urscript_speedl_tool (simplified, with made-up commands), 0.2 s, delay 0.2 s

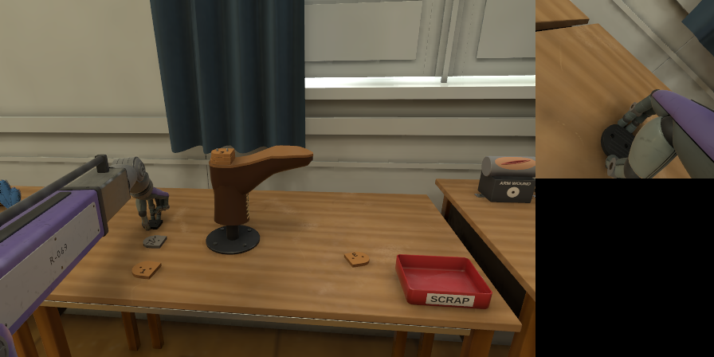R -360 498 959, 0 100 0, 12 0 99, 41, tips 15 16 122, 23 72 123, 6 73 123, -8 31 75, -17 31 66. Camera 513, -1 36 93, 100 2 0

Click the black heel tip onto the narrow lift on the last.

speedl(in_tool([0.000, -0.001, -0.026, 0.00, 0.00, 0.00]), a=5)
rq_move(183)
set_thumb([0.000, 0.000, 0.000])
set_index([0.000, 0.000, 0.000])
set_middle([0.000, 0.000, 0.000])
set_ring([0.001, -0.004, -0.015])
set_little([0.002, -0.001, -0.007])
